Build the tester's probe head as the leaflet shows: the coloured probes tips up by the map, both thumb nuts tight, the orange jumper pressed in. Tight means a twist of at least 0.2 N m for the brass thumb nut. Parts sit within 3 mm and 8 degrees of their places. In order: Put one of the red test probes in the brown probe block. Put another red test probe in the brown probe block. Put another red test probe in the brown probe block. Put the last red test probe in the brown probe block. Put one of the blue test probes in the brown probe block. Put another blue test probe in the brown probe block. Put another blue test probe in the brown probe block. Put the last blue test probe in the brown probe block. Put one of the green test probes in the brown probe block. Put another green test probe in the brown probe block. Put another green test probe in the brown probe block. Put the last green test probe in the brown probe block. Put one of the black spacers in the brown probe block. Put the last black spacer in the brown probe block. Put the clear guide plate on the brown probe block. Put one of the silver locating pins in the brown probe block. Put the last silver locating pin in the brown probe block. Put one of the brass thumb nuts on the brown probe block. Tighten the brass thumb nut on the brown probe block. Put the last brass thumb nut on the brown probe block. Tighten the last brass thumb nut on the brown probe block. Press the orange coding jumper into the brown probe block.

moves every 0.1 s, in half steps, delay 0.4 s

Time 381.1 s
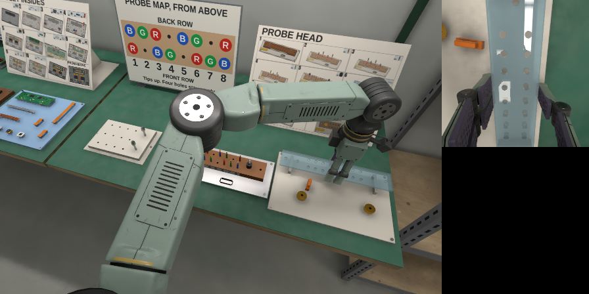C551 R579641345500600500530500595055e489579328

R397498516
R395500514
R395500514
R393500514
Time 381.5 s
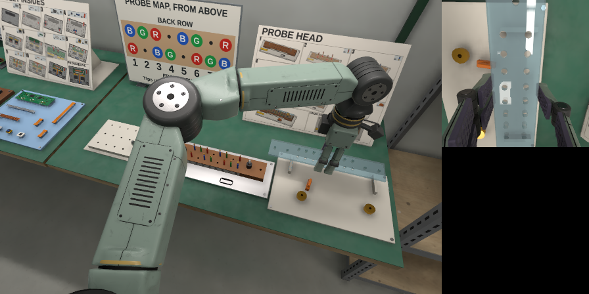C551 R564633347501600501530499596055e472574330

R393500514
R395500514
R395502514
R393500514
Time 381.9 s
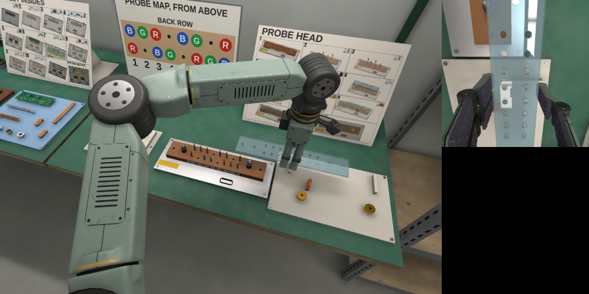C551 R541633350501600501530499595055e451573327

R397500514
R405500514
R415502512
R442512508
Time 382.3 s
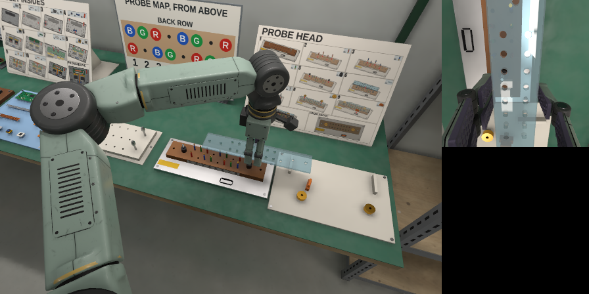C551 R518633353501600501530499595055e431574321

R470520504
R488516502
hold
hold
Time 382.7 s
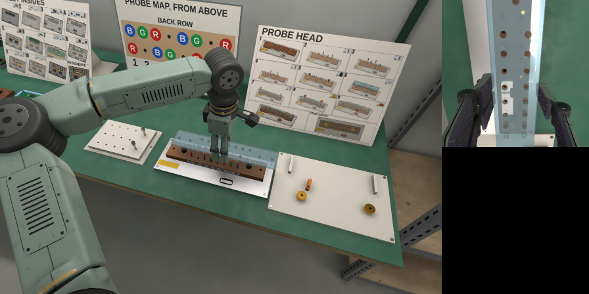C551 R499633356501600500530500596055e418575314

hold
R502500500
R500502500
R500506500
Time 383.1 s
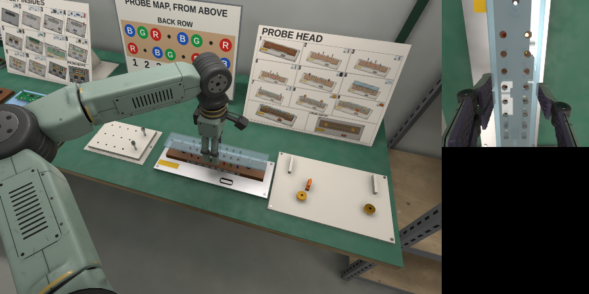C551 R496636356500600500530500595055e417576313

R500508500
R500510498
R500510498
R500510500
R500510502
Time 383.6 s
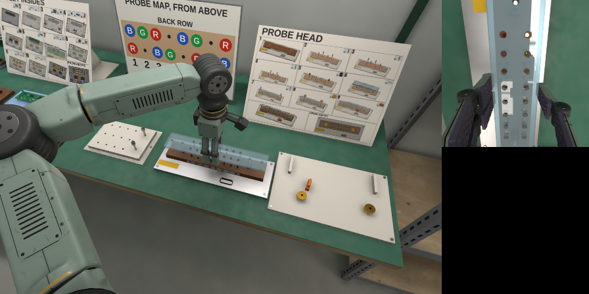C551 R496637356500600500530500596055e417577313

R500512500
R500512500
R500508500
hold
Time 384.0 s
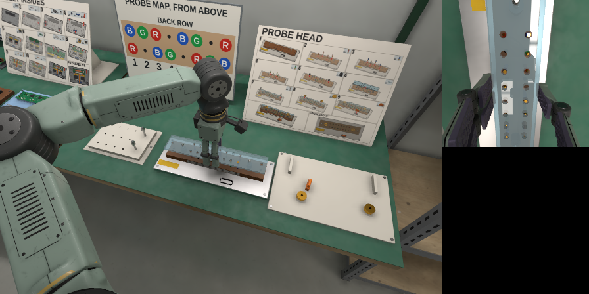C551 R496640356500600500530500595055e417578314

hold
R500500500500500500515
R500500500500500500513
hold
R500496500
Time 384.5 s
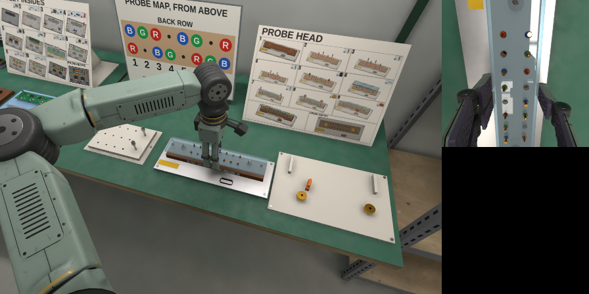C551 R496641356500600500530500596055e416579314

R500480500
R500462500500500500460
R494444501500500500460
R482434504500500500461
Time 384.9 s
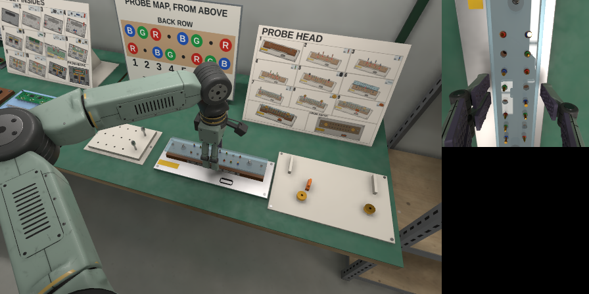C551 R496641356500600500530500595068e417579314

R451454508
R421482515
R404498518
R400500519
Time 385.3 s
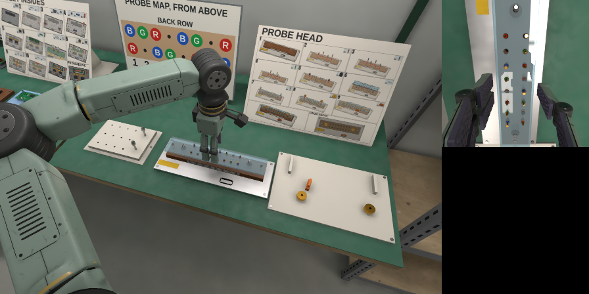C551 R495630357500600500530500596050e416573312

R402500519
R404500518
R402502519
R402500519
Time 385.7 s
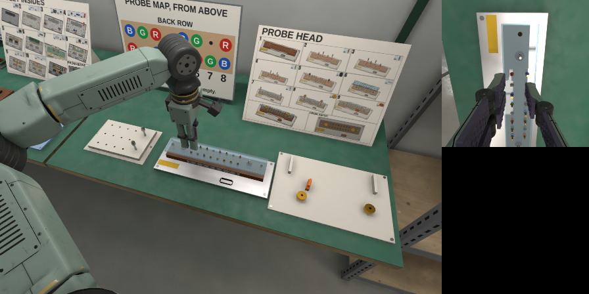C551 R475627360501600500530499595026e405574303

R402500519
R404502518
R421508515
R439516511
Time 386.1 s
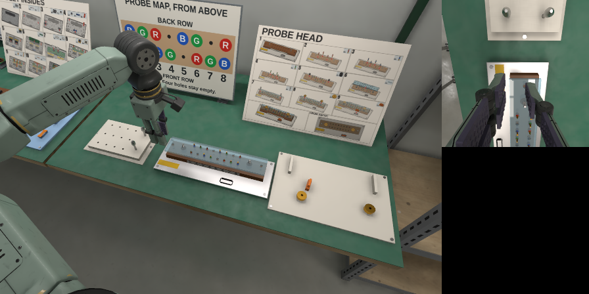C551 R454627364501600500530500595026e398577294

R465524507
R488526502
R500518500
R500508500
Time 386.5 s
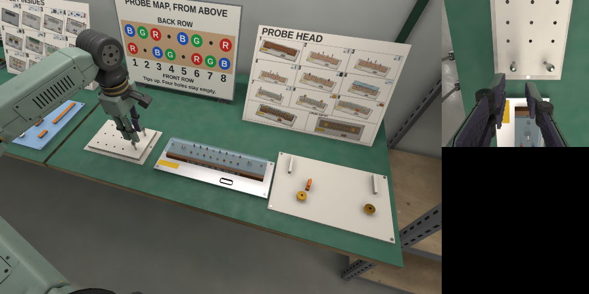C551 R436629367501600500530500595026e393579288

hold
hold
R502510500
R502522500
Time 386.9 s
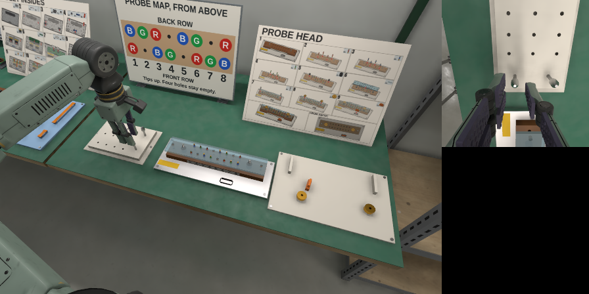C551 R434633368500600500530500595026e393581288

R500526502
R500522502500500500474
R502514500
hold
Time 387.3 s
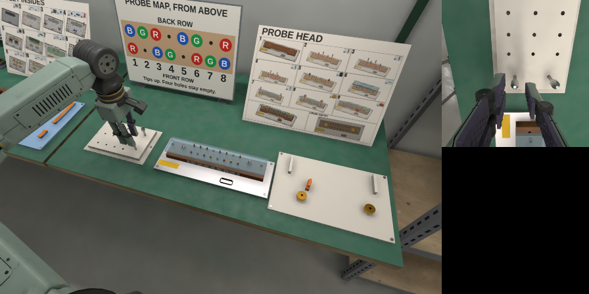C551 R435635368500600500530500596026e392582288

R500502500
hold
hold
hold
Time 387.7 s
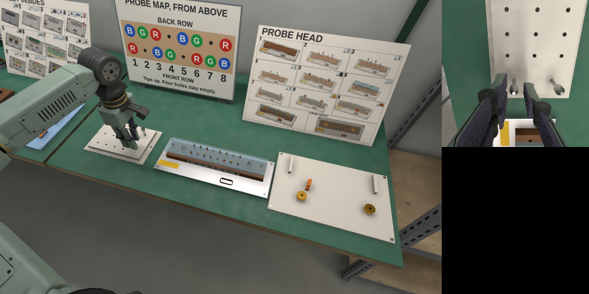C551 R435639368500600500530500596014e392584288

hold
R500498500
R500484500
R500464500
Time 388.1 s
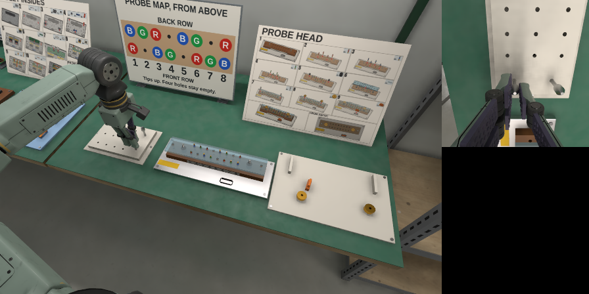C551 R435639368500600500530500596009e392584288

R502442500
R510432500
R538448498
R569472498
R587490496
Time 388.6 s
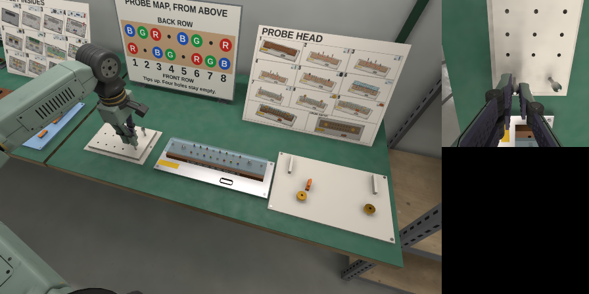C551 R435633368500600500530500596009e393580288

R593496495
R587500494
R575504496
R549512498
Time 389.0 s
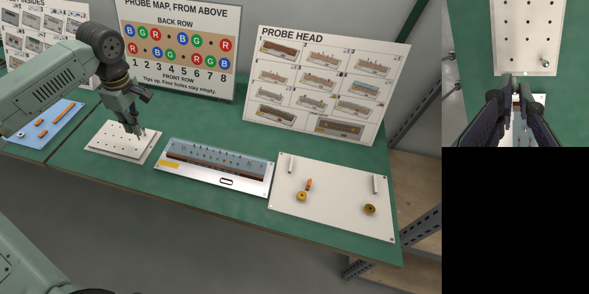C551 R445624367500600500530500596009e398575293

R524520499
R508516498
hold
hold
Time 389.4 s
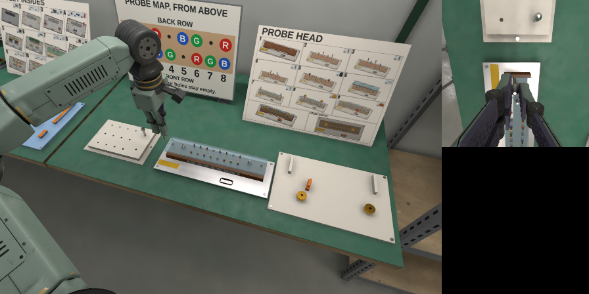C551 R463624367500600500530500595009e403574300

hold
hold
R500502502
R500506502
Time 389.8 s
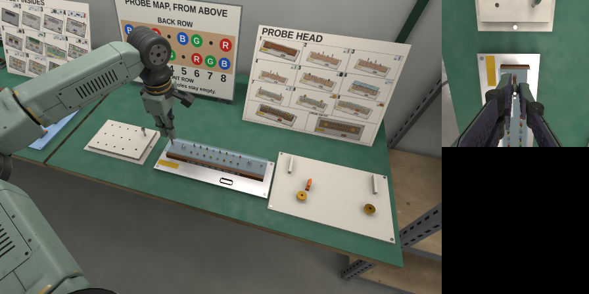C551 R465627366500600500530500596009e403575300

R500510500
R500512500
R500510500
R500512500
R500512500
R500512500
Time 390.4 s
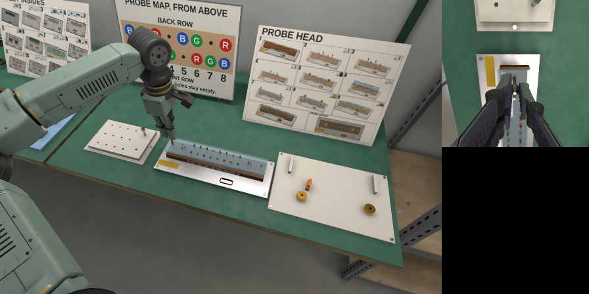C551 R465628366500600500530500596009e403576301

R500510500
R500510500
R500510500
R500512500
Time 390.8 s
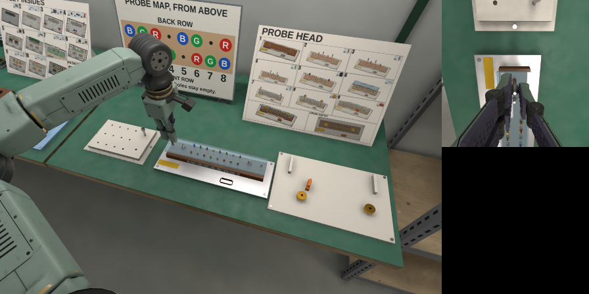C551 R465631367500600500530500595009e403577301

R498512500
R498510500
R500510500
R500512500
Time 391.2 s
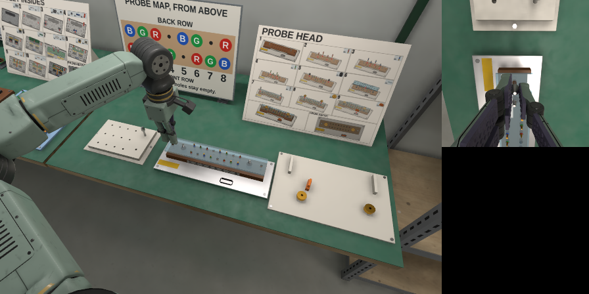C551 R465633366500600500530500595009e403578301

R500512500
R500508500
hold
hold
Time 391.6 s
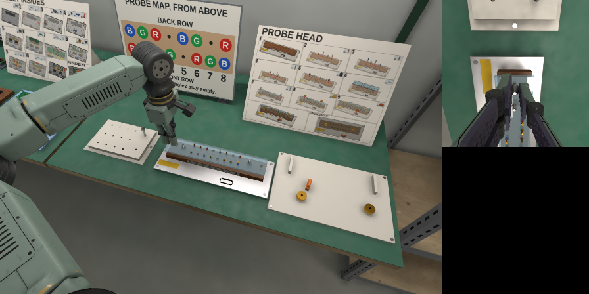C551 R465636366500600500530500596009e402580301

R500502500500500500514
R500502500500500500511
hold
R500496500
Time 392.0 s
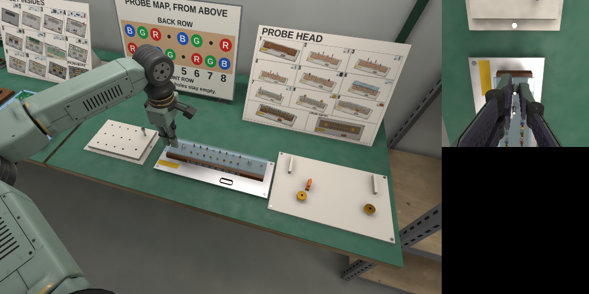C551 R465637367500600500530500596009e402580301

R500482500
R496468501500500500506
R484460510
R468458521
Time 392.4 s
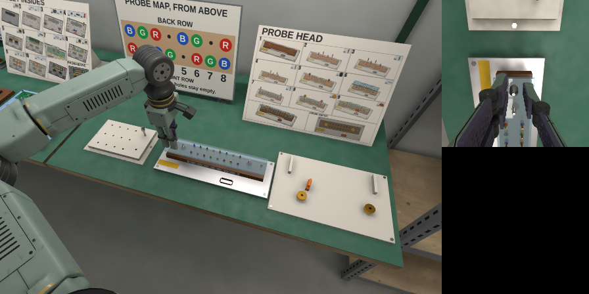C551 R465637367500600500530500596020e402580301

R447474532
R429490543
R422500547
R426504546
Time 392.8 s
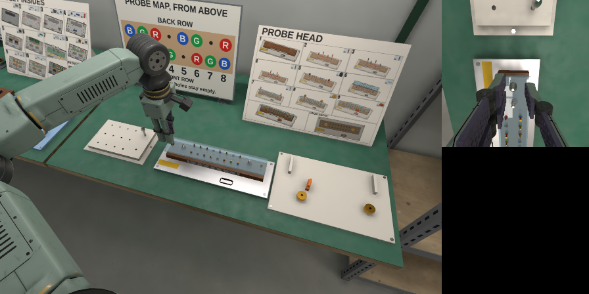C551 R461629369500600500530500596026e403577300

R440510537
R457518528
R477524515
R493526506
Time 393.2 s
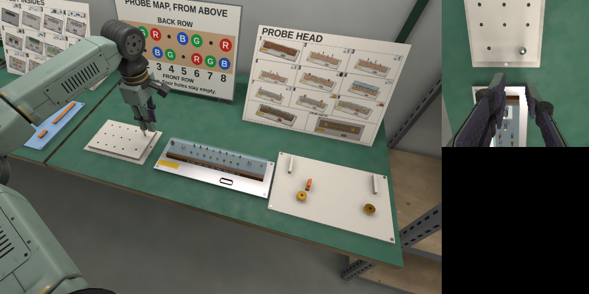C551 R445628378501600500530500596026e402578300

R498518500
R500506500
hold
hold
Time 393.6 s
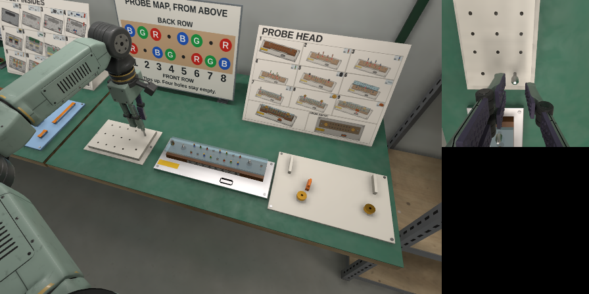C551 R439632382500600500530500595026e402580300

hold
R500512500
R500522500
R500526500
R502522500500500500474
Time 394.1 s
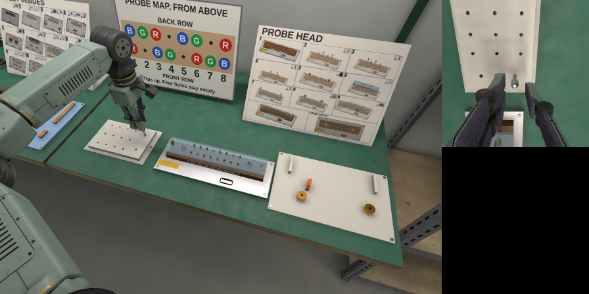C551 R439633382500600500530500596026e401581300

R500514500
hold
hold
hold
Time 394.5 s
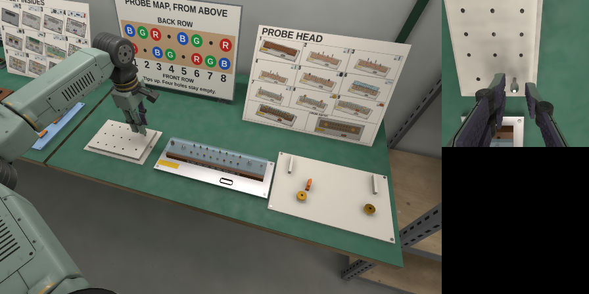C551 R439638382500600500530500596026e401583300

hold
hold
hold
R500498500
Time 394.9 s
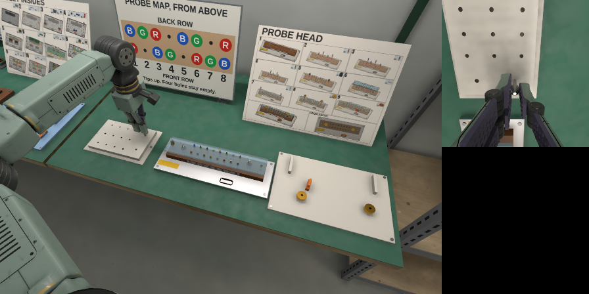C551 R439639382500600500530500596009e401583300

R500480500
R500458500
R502436500
R507426496
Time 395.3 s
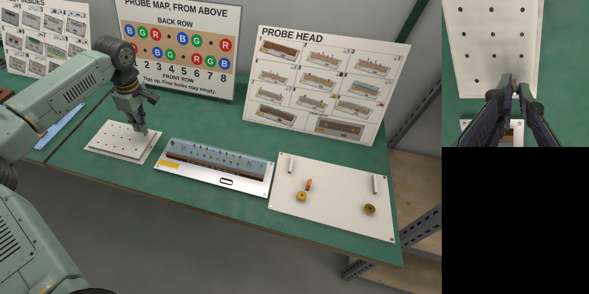C551 R439639382500600500530500596009e401583300

R534438487
R564462474
R583482466
R596494461
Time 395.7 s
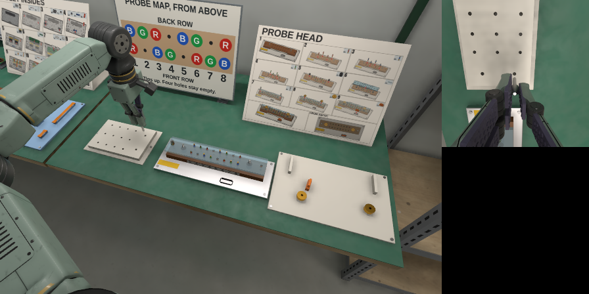C551 R440626382500600500530500595009e402577300

R598500463
R598500461
R600500461
R598500461
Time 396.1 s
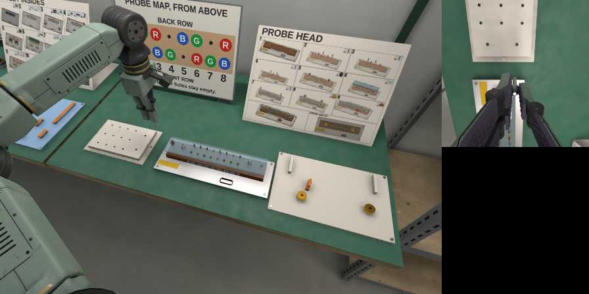C551 R456621375500600501530499596009e405573302

R598500461
R596500461
R596500461
R598500461
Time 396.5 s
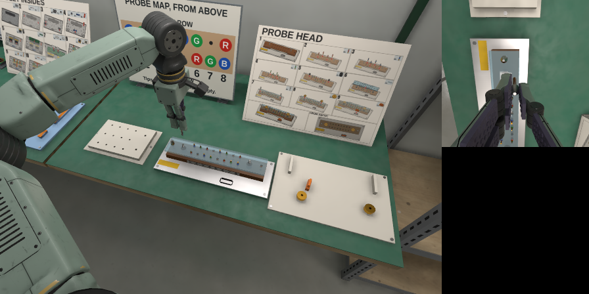C551 R478621367500600501530500596009e411571307

R596500461
R598500461
R597500463
R595502464
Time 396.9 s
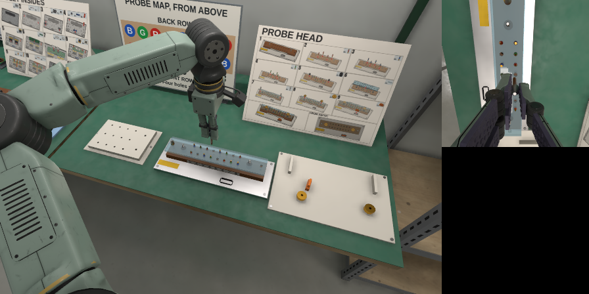C551 R499621358500600500530500596009e421568314

R579508467
R558514475
R532524487
R510530498
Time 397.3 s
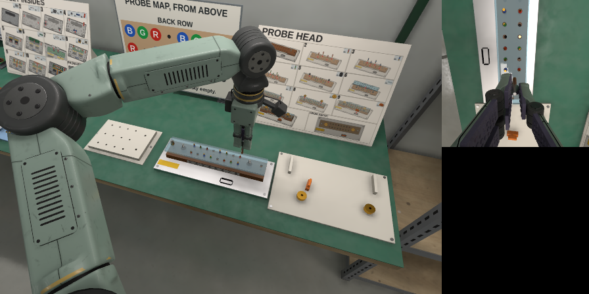C551 R520621350499600500530500596009e436566320

R502520500
hold
hold
hold
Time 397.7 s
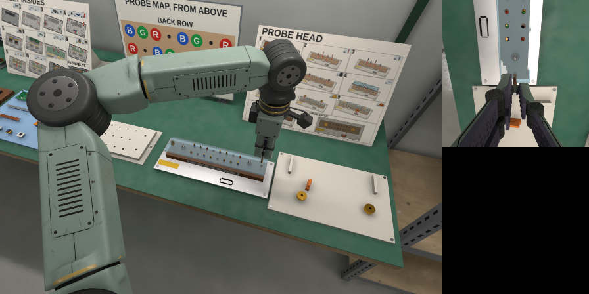C551 R529626347500600500530500596009e441568323

R498500500
R498504500
R498506500
R500510500
R500510500
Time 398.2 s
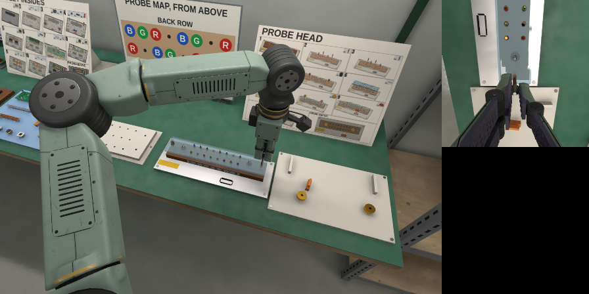C551 R529627346500600500530500596009e441568323

R500512500
R500512500
R500510500
R500510500
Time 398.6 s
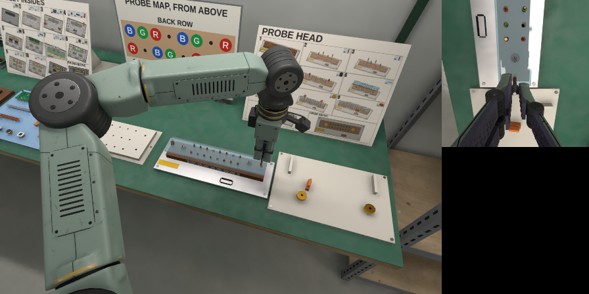C551 R528628347500600500530500596009e441569323

R500512500
R500512500
R500510500
R500510500
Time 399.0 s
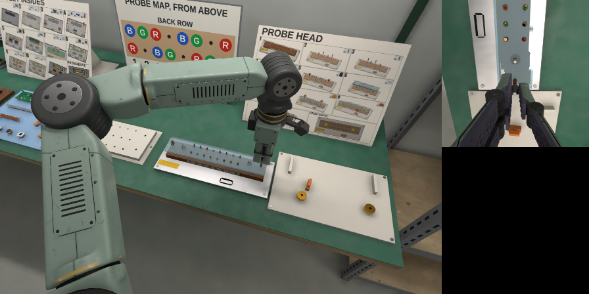C551 R528631347500600500530500596009e441570324

R500512500
R500512500
R500510500
R500510500
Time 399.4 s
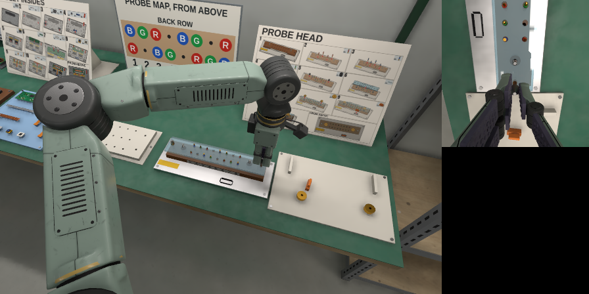C551 R528633347500600500530500596009e441571324

R500512500
R500510500
hold
hold
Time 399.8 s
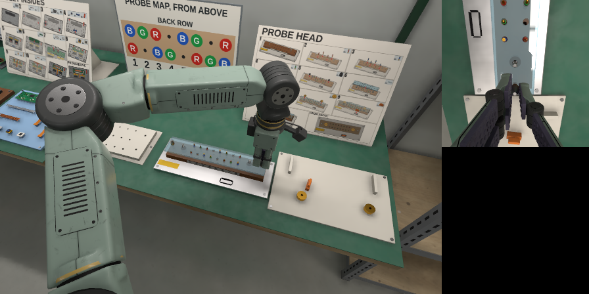C551 R528636347500600500530500596009e441572324

R500502500500500500514
R500502500500500500511
R500500500
R500496500
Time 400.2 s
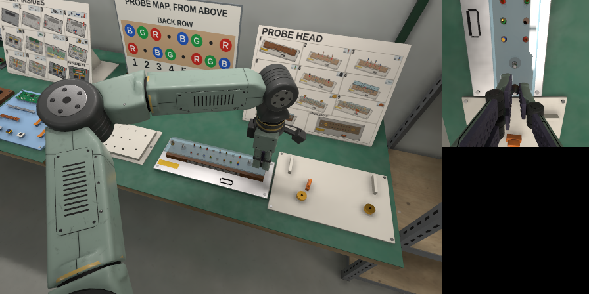C551 R528637347500600500530500596009e441573325

R500482500
R504466497500500500520
R519460486500496500500
R539462471500492500500
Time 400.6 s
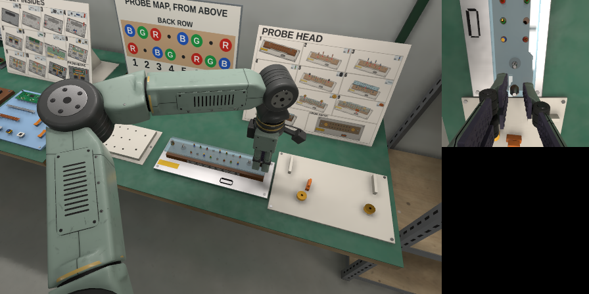C551 R528637347500600500530500596020e441573325

R558480457500488500500
R572492446498486500500
R576500443498486500500e568498512
R572502446500486500500e567522519
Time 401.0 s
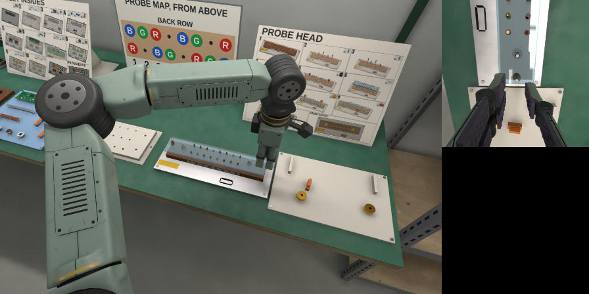C551 R533629343500600500527500596033e444568324

R556510457500488500500e555528517
R544520466500492500500e541518510
R523536483
R509542494
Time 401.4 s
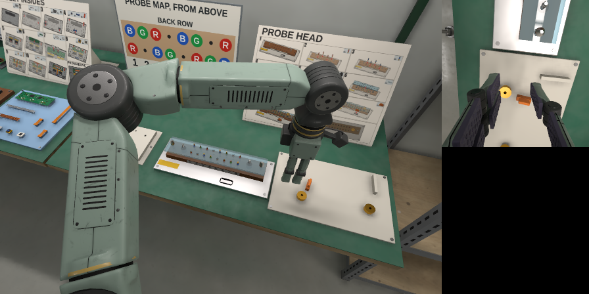C551 R548628332500600500516500599040e458569327

R502540500500500498500
R500532500
R498518500
hold
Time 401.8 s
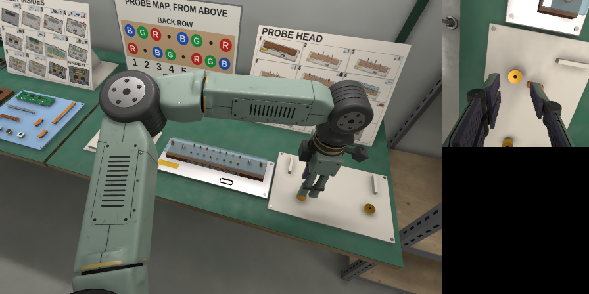C551 R554635327499600500513500599040e465573329

R500500500
hold
R500502500
R500514500
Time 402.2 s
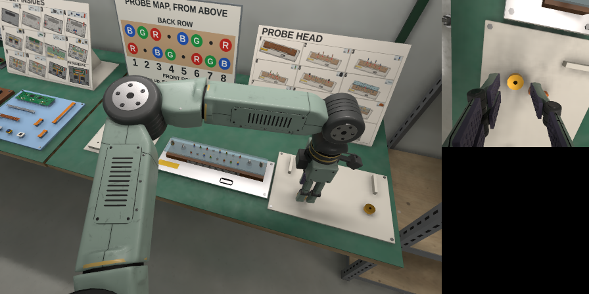C551 R554639327500600500513500599040e464575330

R500528502
R500530502
R500528500500500500460
R500516500
R500506500
hold
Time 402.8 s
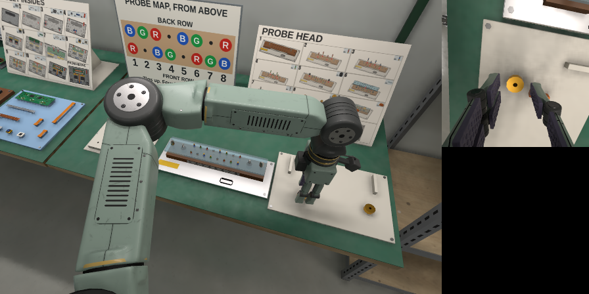C551 R554643328500600500513500599040e464577330

hold
hold
hold
hold
